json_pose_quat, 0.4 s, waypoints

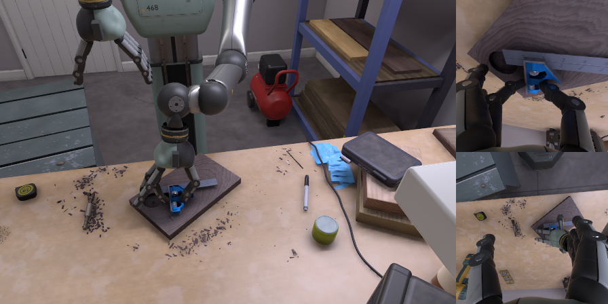R 541 -146 294, 0 0 -100, 0 100 0, 126, tips 0 -75 145, 23 74 147, 0 74 147, -23 74 147. L 692 -49 41, 33 -12 -93, 3 99 -12, 20, tips 0 20 145, 23 -78 145, 0 -17 147, -23 -87 141. Camera 1225 -21 632, -75 14 -65, 18 98 0
{"right": {"position": [0.541, -0.146, 0.294], "rotation": [0.001, 0.000, -1.000, 0.000], "gripper": 0.126, "thumb": [0.000, -0.075, 0.145], "index": [0.023, 0.074, 0.147], "middle": [0.000, 0.074, 0.147], "ring": [-0.023, 0.074, 0.147]}, "left": {"position": [0.692, -0.049, 0.041], "rotation": [0.170, 0.004, 0.984, -0.061], "gripper": 0.020, "thumb": [0.000, 0.020, 0.145], "index": [0.023, -0.078, 0.145], "middle": [0.000, -0.017, 0.147], "ring": [-0.023, -0.087, 0.141]}}

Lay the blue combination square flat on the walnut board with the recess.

{"right": {"rotation": [0.000, 0.000, -1.000, 0.000]}, "left": {"position": [0.691, -0.049, 0.041], "rotation": [0.170, 0.004, 0.983, -0.062], "gripper": 0.022, "thumb": [0.000, 0.022, 0.145], "index": [0.023, -0.077, 0.146], "middle": [0.000, -0.018, 0.147], "ring": [-0.023, -0.086, 0.141]}}
